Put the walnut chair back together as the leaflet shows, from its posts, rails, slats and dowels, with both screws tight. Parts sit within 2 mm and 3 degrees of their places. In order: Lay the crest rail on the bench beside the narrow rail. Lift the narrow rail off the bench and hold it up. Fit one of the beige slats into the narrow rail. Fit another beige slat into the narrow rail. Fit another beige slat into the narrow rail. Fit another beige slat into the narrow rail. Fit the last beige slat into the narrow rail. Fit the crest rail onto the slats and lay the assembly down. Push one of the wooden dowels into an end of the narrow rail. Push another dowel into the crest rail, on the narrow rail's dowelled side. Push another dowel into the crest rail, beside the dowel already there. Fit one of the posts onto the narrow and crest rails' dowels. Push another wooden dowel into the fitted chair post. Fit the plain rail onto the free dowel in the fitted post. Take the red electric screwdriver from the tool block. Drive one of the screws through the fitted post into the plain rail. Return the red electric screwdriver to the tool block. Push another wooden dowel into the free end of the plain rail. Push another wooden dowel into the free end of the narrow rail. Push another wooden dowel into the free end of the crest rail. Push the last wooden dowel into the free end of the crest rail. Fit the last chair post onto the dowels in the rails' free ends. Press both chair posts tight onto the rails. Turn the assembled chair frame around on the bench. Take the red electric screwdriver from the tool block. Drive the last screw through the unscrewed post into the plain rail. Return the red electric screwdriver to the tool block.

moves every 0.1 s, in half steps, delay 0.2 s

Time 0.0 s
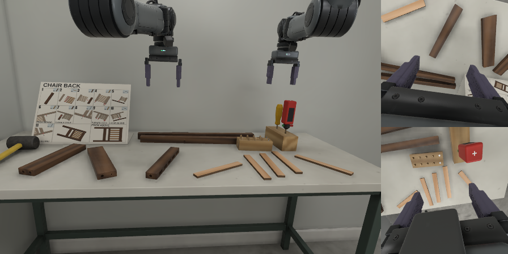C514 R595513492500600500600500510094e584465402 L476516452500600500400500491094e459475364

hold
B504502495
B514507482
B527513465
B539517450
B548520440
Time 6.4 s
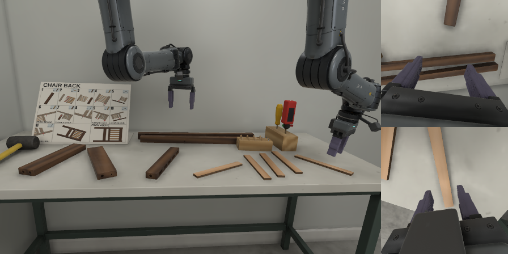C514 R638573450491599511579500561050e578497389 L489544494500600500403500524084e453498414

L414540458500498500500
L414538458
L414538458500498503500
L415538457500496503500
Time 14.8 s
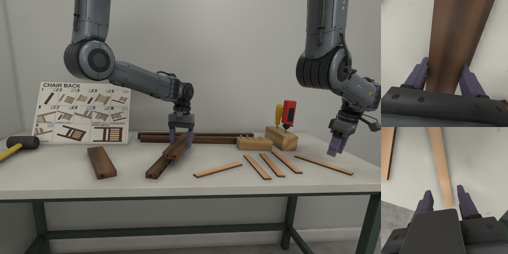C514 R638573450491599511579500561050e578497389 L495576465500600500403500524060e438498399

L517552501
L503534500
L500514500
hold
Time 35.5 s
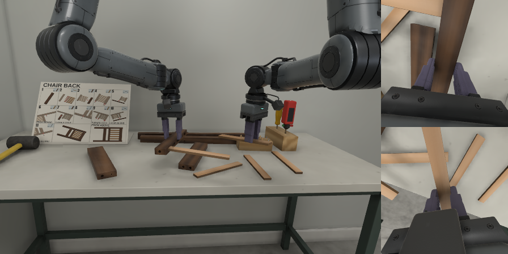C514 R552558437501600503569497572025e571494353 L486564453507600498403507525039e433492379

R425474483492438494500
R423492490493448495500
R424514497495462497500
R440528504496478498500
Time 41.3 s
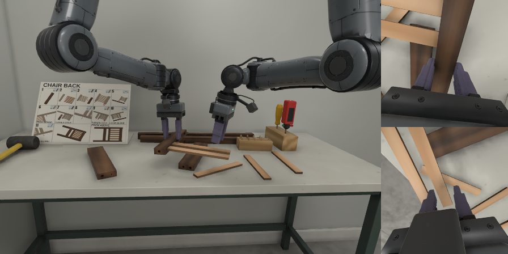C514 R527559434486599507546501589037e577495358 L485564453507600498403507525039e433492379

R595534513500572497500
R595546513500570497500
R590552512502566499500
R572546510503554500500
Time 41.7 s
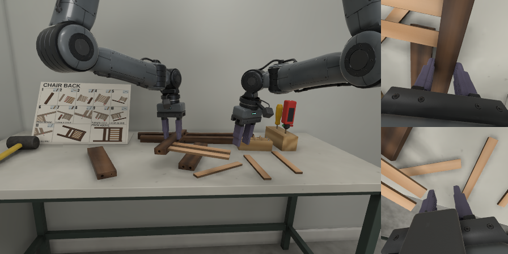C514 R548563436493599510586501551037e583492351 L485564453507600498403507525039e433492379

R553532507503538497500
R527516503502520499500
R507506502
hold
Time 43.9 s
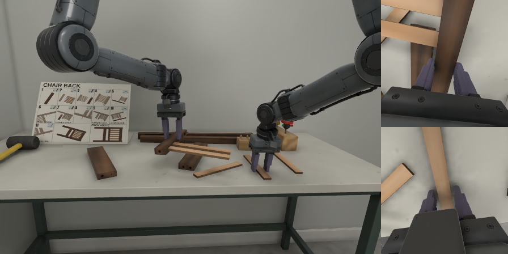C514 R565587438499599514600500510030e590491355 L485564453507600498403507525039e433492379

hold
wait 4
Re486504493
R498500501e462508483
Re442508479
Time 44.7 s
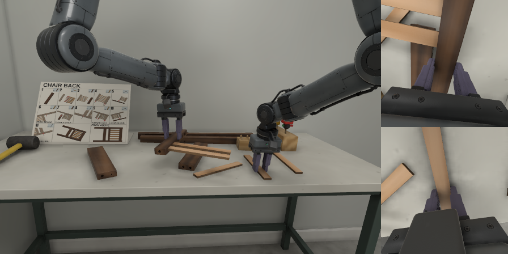C514 R565587438499599514600500510025e590491355 L485564453507600498403507525039e433492379

Re438506480
Re438504483
Re437504488
R500494500e443500489
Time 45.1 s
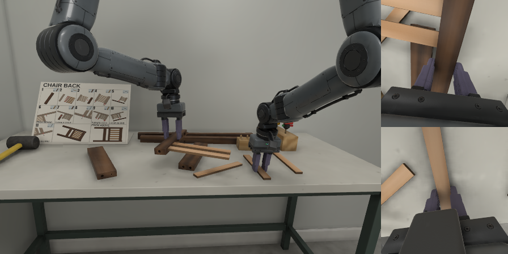C514 R565587439498599514599500510025e579493351 L485564453507600498403507525039e433492379

R500470500e466496485
R500444500500498497500
R493422501499488498500
R480414504496476498500
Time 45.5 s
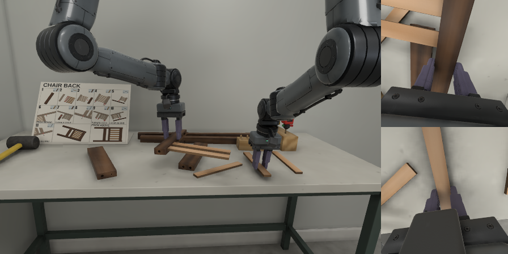C514 R565582438499599514599500510025e567493348 L485564453507600498403507525039e433492379

R461428507493456495500
R450448509492438494500
R447460509491432492500
R444464511489432494500
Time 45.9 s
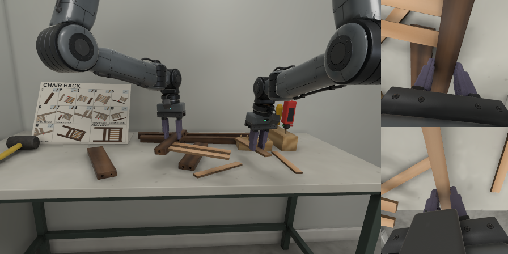C514 R559566439499599510594498535025e570492345 L485564453507600498403507525039e433492379

R445466510489434494500
R445468510490434495500
R447468509492434494500
R443470510491434492500
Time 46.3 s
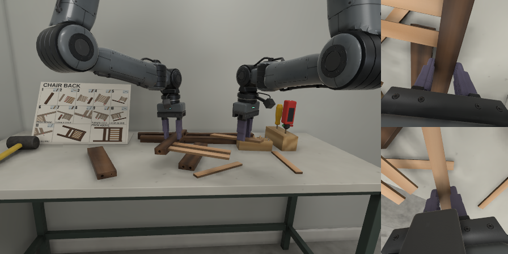C514 R547558441501600502564498577025e572495353 L485564453507600498403507525039e433492379

R437488512492440494500
R434508515492454497500
R447524512495474497500
R464530510
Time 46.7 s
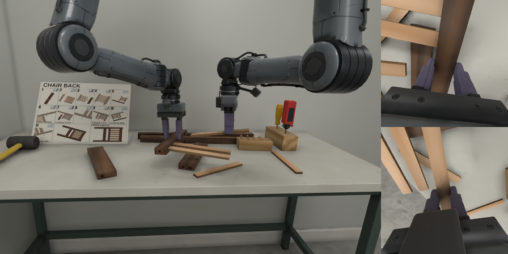C514 R534554444506600498522501598025e568497363 L485564453507600498403507525039e433492379

R484520503
hold
hold
hold
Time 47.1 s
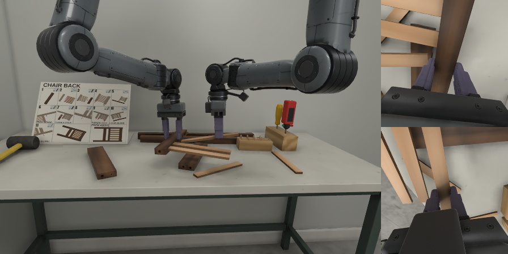C514 R527559445508600497515502599025e568498371 L485564453507600498403507525039e433492379

R493502504
R485504505
R485502505500500503500
R490500503
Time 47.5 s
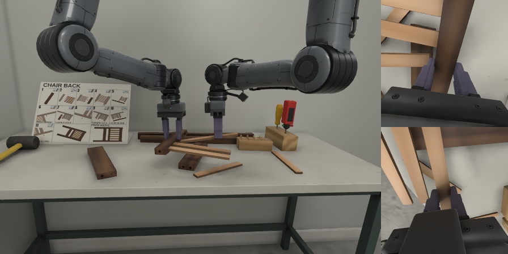C514 R526559445507600496515502599025e568498371 L486564453507600498403507525039e433492379

R494498502
R495496504
R497494503
R497494503
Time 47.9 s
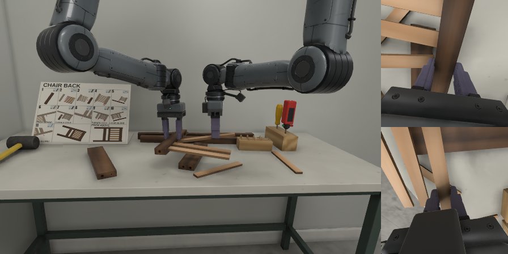C514 R524559446506600496515503599025e567499373 L485564453507600498403507525039e433492379

R497496503501502502500
R498500504502502506500
R500504503504504507500
R498508501503506510500
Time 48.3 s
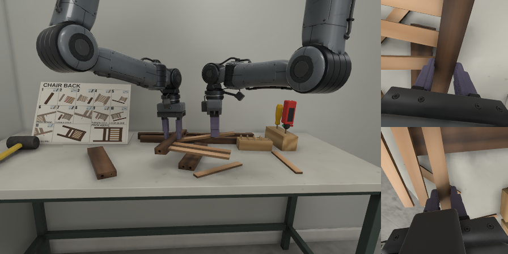C514 R524558447506600497515502599025e566499373 L485564453507600498403507525039e433492379

R496510495503508510500
R493510492505510512500
R492514491505510512500
R492518491506508513500
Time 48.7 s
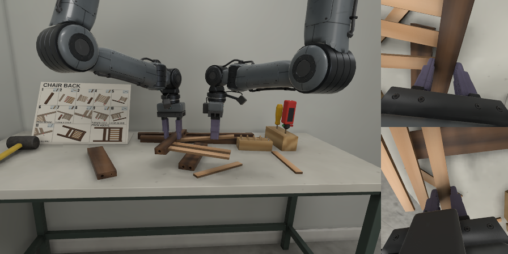C514 R523560446500600499519501598025e566498370 L485564453507600498403507525039e433492379

R492518491505508512500
R493514492502506509500
R495508497
hold
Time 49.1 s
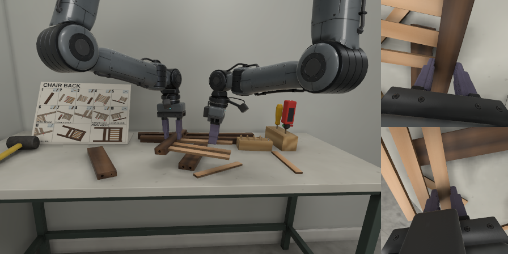C514 R522564444491600502524500597025e568498366 L485564453507600498403507525039e433492379

R499502498500500500500
hold
R500502500500500500500
R500504500501500504500
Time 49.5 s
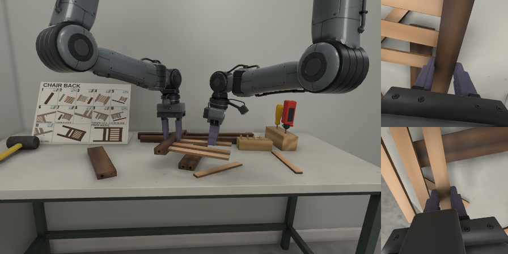C514 R521565444490599503525500597025e568498365 L485564453507600498403507525039e433492379

R500508500501500507500
R499510498501500507500
R500510500502500506512
hold
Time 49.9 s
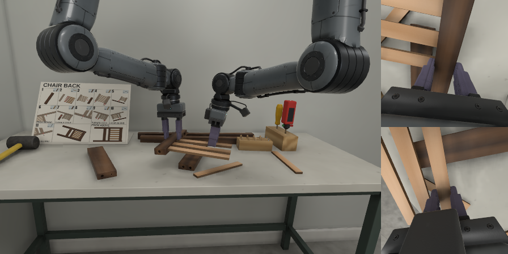C514 R522566444486599503525501597025e567497363 L485564453507600498403507525039e433492379

R500504500
R500502500500500500500
R501500502
hold
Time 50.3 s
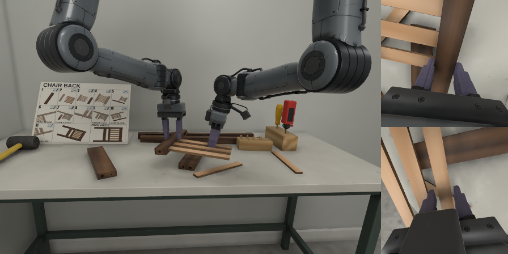C514 R521567444484599504525500597037e567497362 L485564453507600498403507525039e433492379

hold
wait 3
R500496500
R503472500
R510452502500504500513
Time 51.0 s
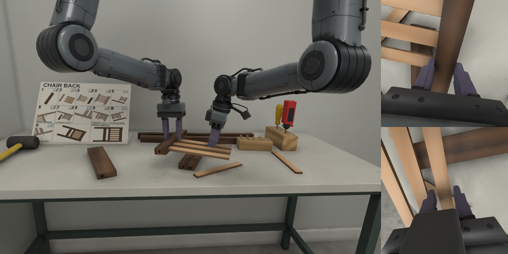C514 R521567444483599504525500597037e567497362 L485564453507600498403507525039e433492379

R545466506500522500500
R584494509499540498500
R607512511499548498500
R607518514499550498500
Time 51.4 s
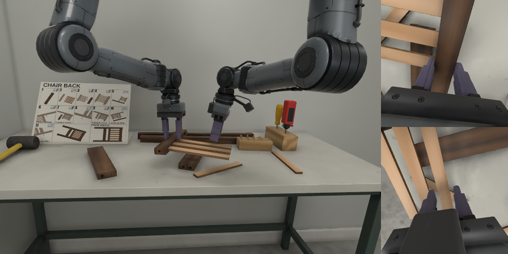C514 R525560444483598506532500595037e562496358 L485564453507600498403507525039e433492379

R605520515499550498500
R607522514499550498500
R608522512499550498500
R608520512500550497500
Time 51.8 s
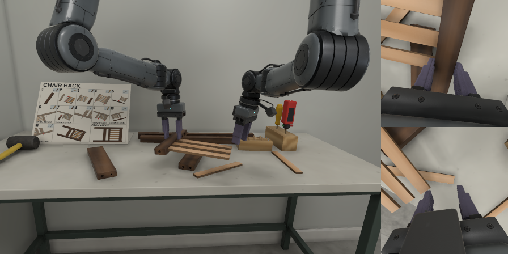C514 R549564447487599510565501576050e560495354 L485564453507600498403507525039e433492379

R607520514500550497500
R608520512499550498500
R607520514499550498500
R601518513499546498500
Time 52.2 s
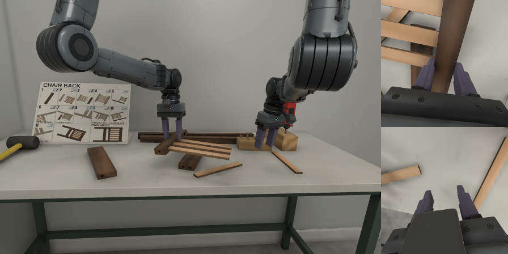C514 R573568449492599513589501546050e557496358 L485564453507600498403507525039e433492379

R584514509500538497500
R561512506500528497500
R531506502499516498500
R510500502
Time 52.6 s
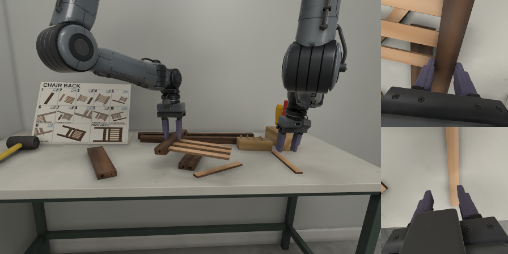C514 R594572452497599514599501514050e559498365 L486564453507600498403507525039e433492379

hold
hold
R500520500
R500542500
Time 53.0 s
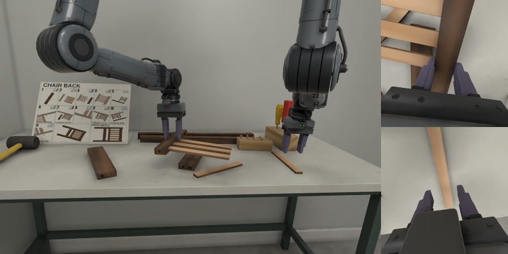C514 R598573452499599514600500507050e560498367 L485564453507600498403507525039e433492379

R499546498
R499544498
R500538500
R500532500
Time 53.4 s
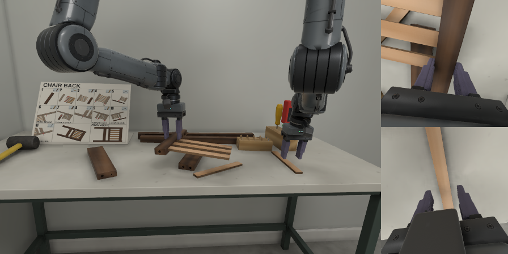C514 R598580452499599514600500507050e563498367 L485564453507600498403507525039e433492379

R500518500
hold
hold
R500500500502500499460
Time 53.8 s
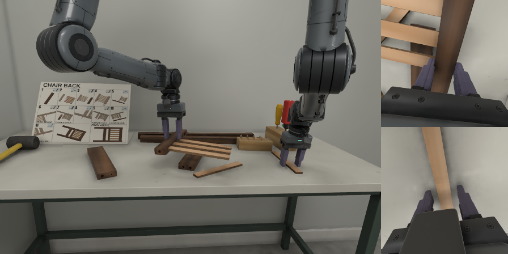C514 R598587452499599514600500507050e565498369 L485564453507600498403507525039e433492379

R500500500500500500460
R500500500500500500460
hold
R500500500500500500460
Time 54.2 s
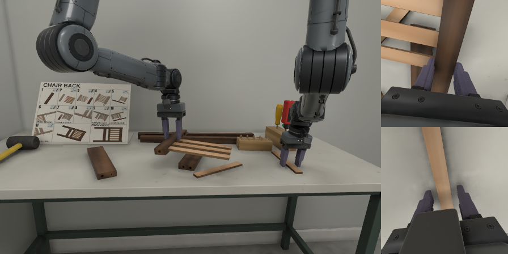C514 R598587452499599514600500507050e566498368 L485564453507600498403507525039e433492379

R500500500500500500470
hold
hold
hold
hold
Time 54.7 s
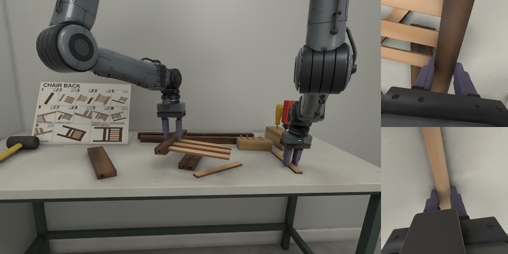C514 R598587452499599514600500507025e566498368 L485564453507600498403507525039e433492379

R500474500
R497446500
R490424501500494500500
R474416501497484500500
R447430503495466497500
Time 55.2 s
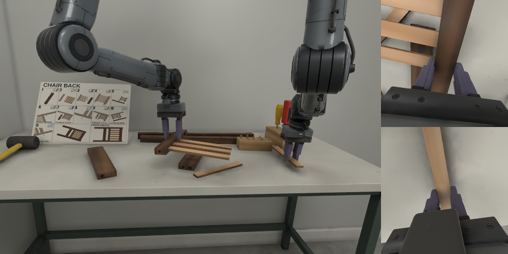C514 R598579452499599514600500507025e564498367 L485564453507600498403507525039e433492379

R419452504493450495500
R405466503490440495500
R403470504490438495500
R405470506492440494500
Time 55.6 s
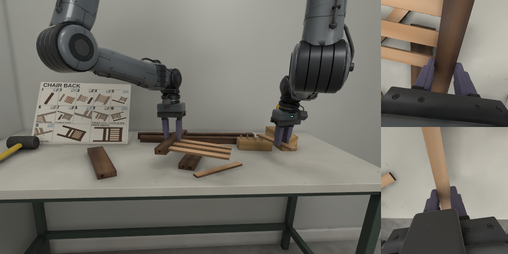C514 R585565453499599510593498536025e560497363 L485564453507600498403507525039e433492379

R403472504492438494500
R403472504490438495500
R403470504490438495500
R403470507490440495500
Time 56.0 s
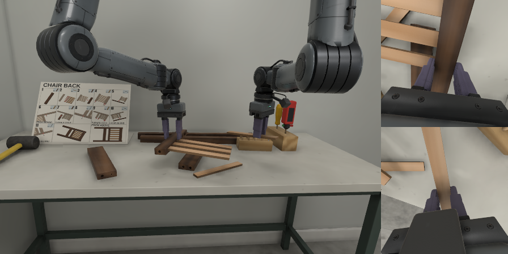C514 R564559453501600503567497575025e565497363 L485564453507600498403507525039e433492379

R405474506490442495500
R409494507492450497500
R414514511496462498500
R435528511499480498500
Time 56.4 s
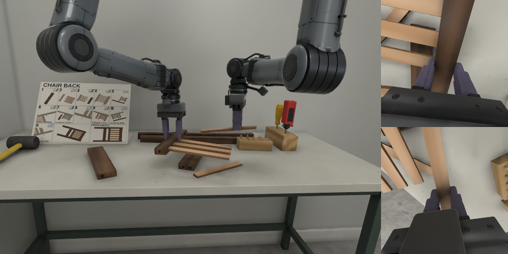C514 R542553455505600498528501596025e562498371 L485564453507600498403507525039e433492379

R460530508
R483520504
hold
hold
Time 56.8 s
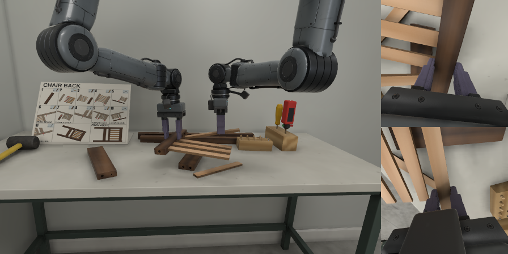C514 R530559457507600497515502599025e563499379 L485564453507600498403507525039e433492379

R500500500
R498500501
R493500501
R487498503499500498500
R487498503
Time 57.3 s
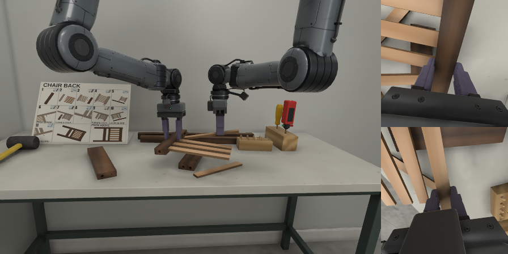C514 R530559457507600497515502599025e564499380 L485564453507600498403507525039e433492379

R490500503
R494498502
R496496501
R498494501
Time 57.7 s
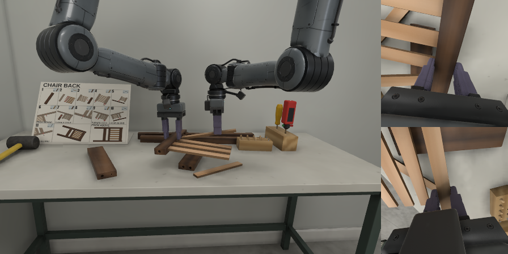C514 R527559457508600496515502599025e563499382 L485564453507600498403507525039e433492379

R497496503
R498498504500502503500
R498500504501502504500
R500504503504504507500
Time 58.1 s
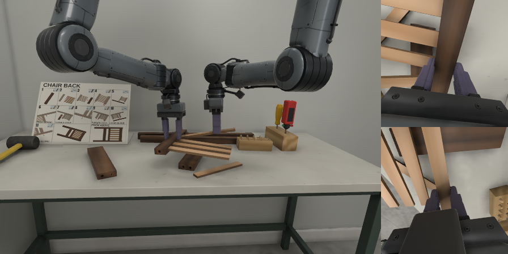C514 R527558458508600496515502599025e562499382 L485564453507600498403507525039e433492379

R498508501503506510500
R496510495503506510500
R493510492505510512500
R491514489506510513500
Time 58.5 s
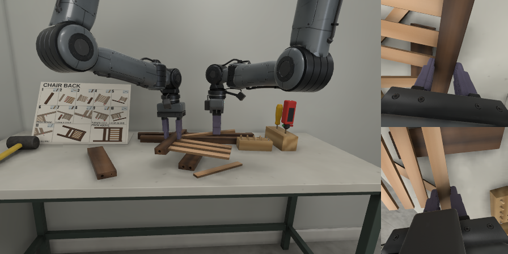C514 R527559458504600497517502599025e562499381 L485564453507600498403507525039e433492379

R491518489505508515500
R491516492503506513500
R493514492502506509500
R496508495
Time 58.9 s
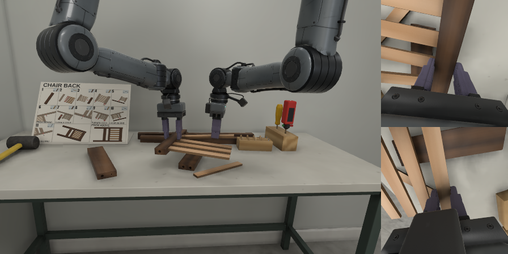C514 R525563456495600501523500597025e564499376 L486564453507600498403507525039e433492379

R499504498500500503500
hold
R499500498500500500500
hold
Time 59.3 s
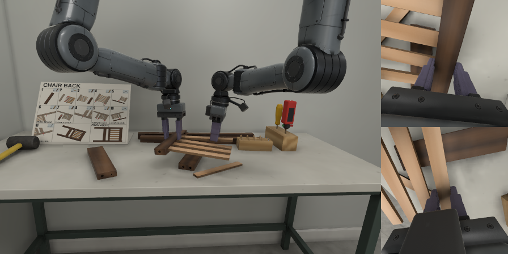C514 R524565455491600502525500597025e564499374 L485564453507600498403507525039e433492379

hold
hold
R500504500501498504500
R500510500501498507500
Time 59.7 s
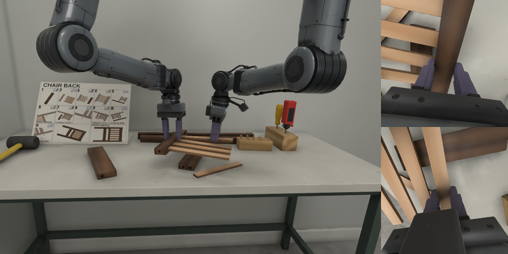C514 R524565455491600502526500597025e564499374 L485564453507600498403507525039e433492379

R500512500502500509500
R500510500502500506512
hold
R500502500500502500500
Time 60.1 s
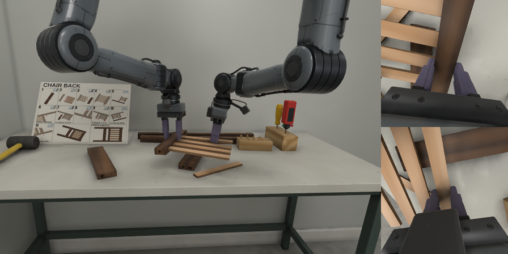C514 R524566455486599503525501597025e564499373 L485564453507600498403507525039e433492380

hold
R501500502500500500500
R501500502
hold
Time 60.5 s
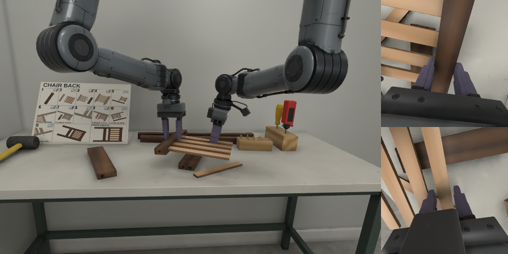C514 R524567455484599504526500597037e564499372 L485564453507600498403507525039e433492379

hold
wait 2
R500496500
R500482500
R500466500
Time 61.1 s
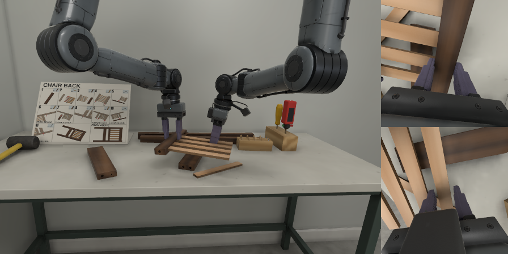C514 R524567455484599504525500597037e564499372 L485564453507600498403507525039e433492379

R500460500
R500464500
R500478500
hold
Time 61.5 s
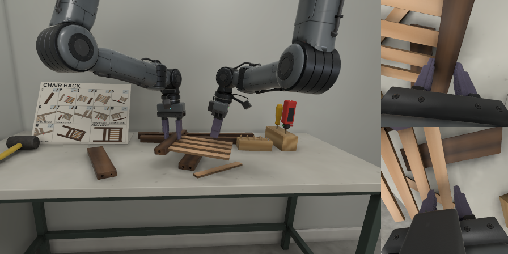C514 R524560455484599504526500597037e559498370 L485564453507600498403507525039e433492379

hold
hold
B500503504
B502513515
B505528530
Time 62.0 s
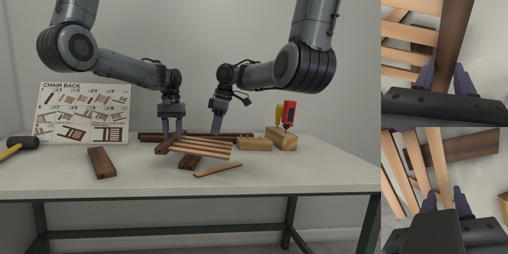C514 R524558455484599504525500597037e557498370 L485564453507600498403507525039e433492379

B508541544
B509551555
B510557561
B510558562
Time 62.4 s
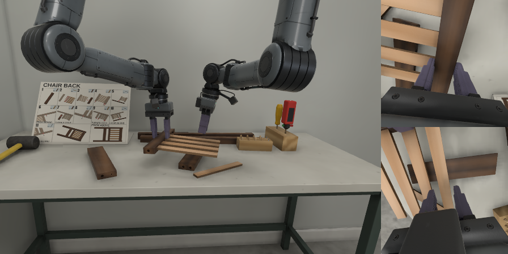C514 R509558461484599503517500598037e548498379 L470564456507600499402507517039e423492378

B509554559
B508547551
L506498498 B506537540
B504524526
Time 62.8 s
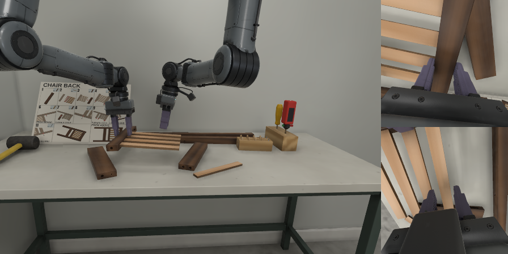C514 R470558470484599500499500600037e524498397 L433564458507600500400507498039e403492373

hold
hold
hold
hold
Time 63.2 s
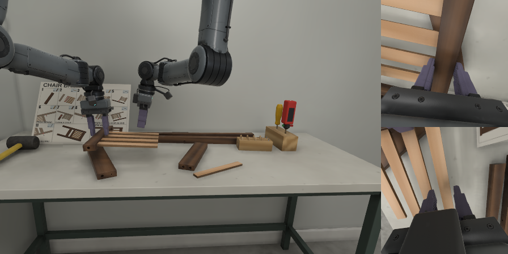C514 R452558472484599498490500600037e512498403 L416564456507600501401507490039e393492369

hold
hold
hold
hold
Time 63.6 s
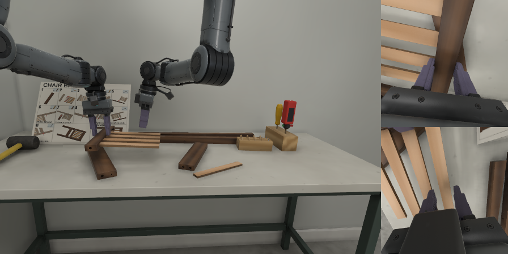C514 R453558472484599498490500600037e513498403 L417564456507600501401507490039e394492369

hold
hold
L500498500
R504500499500500500513
